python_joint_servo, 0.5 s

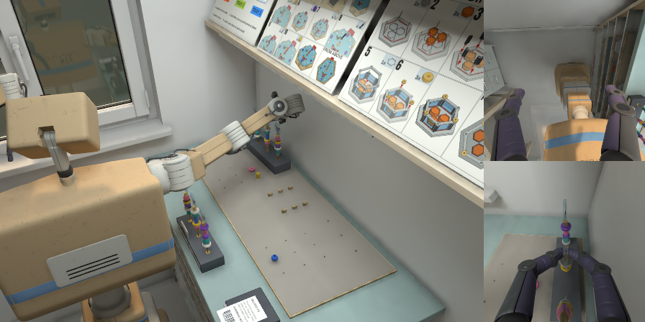R joints 75 53 60 41 21 -102 -3, 396 -774 202, 78 7 -62, 5 -100 -6, 0, tips 0 -7 145, 0 11 146. L joints 157 -8 -144 77 -35 76 -88, 397 98 321, 0 0 -100, 0 -100 0, 126, tips 0 75 146, 0 -74 147. Torso joints 473. Base. Camera -926 -87 1001, 77 -32 -56, -42 -91 -5
right.servo_j([1.302, 0.922, 1.050, 0.724, 0.368, -1.780, -0.048])
right.gripper.move(0.000)
right.move_thumb(0.000, -0.007, 0.145)
right.move_index(0.000, 0.011, 0.146)
left.servo_j([2.743, -0.140, -2.508, 1.349, -0.617, 1.321, -1.541])
left.gripper.move(0.126)
left.move_thumb(0.000, 0.075, 0.146)
left.move_index(0.000, -0.074, 0.147)
torso.move(0.473)
base.move(0.000, 0.000, 0.000)

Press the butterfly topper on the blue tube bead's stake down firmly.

right.servo_j([1.300, 0.921, 1.051, 0.727, 0.368, -1.781, -0.049])
right.gripper.move(0.028)
right.move_thumb(0.000, -0.025, 0.146)
right.move_index(0.000, 0.026, 0.146)
left.servo_j([2.742, -0.141, -2.508, 1.348, -0.617, 1.322, -1.541])
